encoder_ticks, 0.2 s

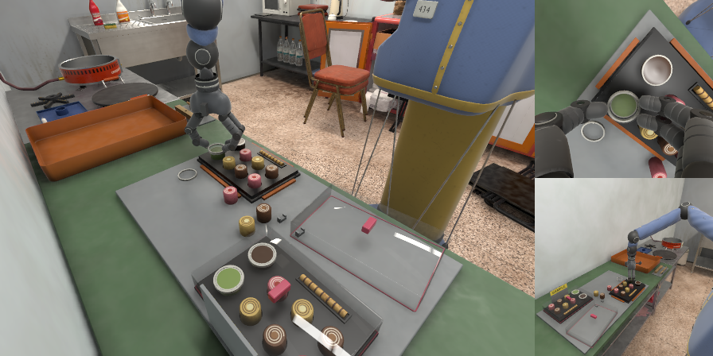R joints 110 39 -126 106 -64 9 22, 746 -260 63, 0 0 -100, -68 73 0, 44, tips 0 -35 159, 15 31 160, -15 31 160. Torso joints 660. Camera 1048 424 490, -46 -66 -60, -81 59 -2
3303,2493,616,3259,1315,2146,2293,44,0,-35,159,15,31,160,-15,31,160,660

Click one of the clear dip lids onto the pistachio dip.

3299,2493,616,3258,1317,2142,2293,29,0,-33,158,15,29,159,-15,29,159,660
